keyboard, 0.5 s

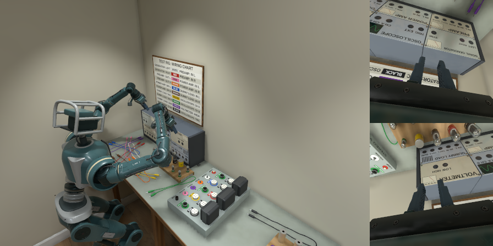R -86 673 1255, 37 87 33, -67 0 74, 27. L -307 645 1572, 39 87 31, -64 2 77, 28. Base. Camera 1779, -1 44 90, 100 2 0

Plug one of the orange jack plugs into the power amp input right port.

R> a83 f45 w27 k2 q17 j1
